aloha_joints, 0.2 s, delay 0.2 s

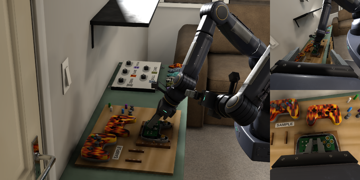R joints -36 60 2 95 97 -37 106, 521 81 888, 56 -1 -83, -1 -100 0, 15. L joints 74 7 16 107 47 97 21, 323 346 1132, 44 -86 -26, -86 -31 -40, 110. Torso joints 540. Base. Camera 358 1631 1700, 14 -91 -39, -99 -15 1
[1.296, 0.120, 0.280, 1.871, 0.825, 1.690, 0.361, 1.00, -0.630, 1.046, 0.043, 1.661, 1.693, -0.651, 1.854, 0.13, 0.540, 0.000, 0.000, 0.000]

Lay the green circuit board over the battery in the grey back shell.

[1.296, 0.118, 0.280, 1.870, 0.826, 1.692, 0.363, 1.00, -0.646, 1.059, 0.018, 1.659, 1.694, -0.632, 1.866, 0.22, 0.539, 0.000, 0.000, 0.000]
